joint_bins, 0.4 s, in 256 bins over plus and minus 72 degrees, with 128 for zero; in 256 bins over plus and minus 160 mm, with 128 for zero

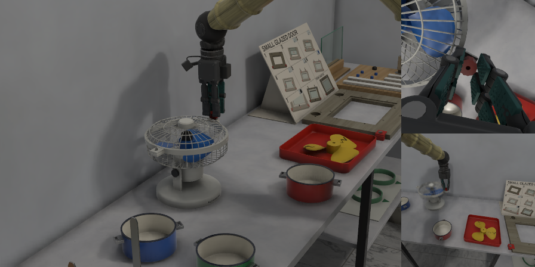R joints 137 -15 -25 91 32 -57 155, 810 -297 213, -1 0 -100, -8 -100 0, 20. Torso joints 581. Camera 294 1286 822, 31 -87 -38, -95 -32 -2

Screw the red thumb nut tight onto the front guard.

127 126 125 128 131 126 139 26 128
